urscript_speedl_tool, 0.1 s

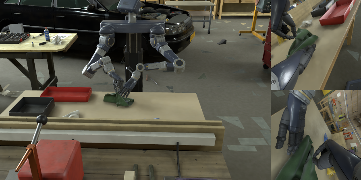R -140 830 1750, -12 91 -40, 96 0 -29, 0, tips 15 40 123, 16 54 124, 7 45 63, -11 43 56, -22 42 51. L -78 925 1888, -13 98 11, 61 -1 79, 29, tips 55 -104 75, 27 -143 97, 4 -153 102, -18 -145 98, -39 -123 85. Base. Camera 1744, 0 43 90, 100 1 0

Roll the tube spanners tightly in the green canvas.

speedl(in_tool([0.000, 0.000, 0.000, 0.00, 0.00, 0.00]), a=5) # right
rq_move(255) # right
set_thumb([0.000, 0.000, 0.000]) # right
set_index([0.000, 0.000, 0.000]) # right
set_middle([0.000, 0.000, 0.000]) # right
set_ring([0.000, 0.000, 0.000]) # right
set_little([0.000, 0.000, 0.000]) # right
speedl(in_tool([0.000, 0.000, 0.000, 0.00, 0.00, 0.00]), a=5) # left
rq_move(175) # left
set_thumb([0.000, 0.000, 0.000]) # left
set_index([0.000, 0.000, 0.000]) # left
set_middle([0.000, 0.000, 0.000]) # left
set_ring([0.000, 0.000, 0.000]) # left
set_little([0.000, 0.000, 0.000]) # left
set_base([0.000, 0.000, 0.00])
